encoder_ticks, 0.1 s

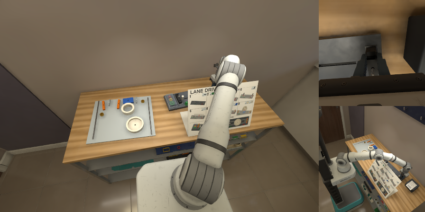R joints 33 68 51 0 61 -39, 671 -395 52, 0 0 -100, 10 -99 0, 21. Torso joints 598. Base. Head -9 52. Camera -1 139 763, 61 -9 -78, -15 -99 0
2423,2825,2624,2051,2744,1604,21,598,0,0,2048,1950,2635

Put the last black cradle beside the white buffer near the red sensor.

2423,2829,2626,2051,2738,1604,10,598,0,0,2048,1948,2634
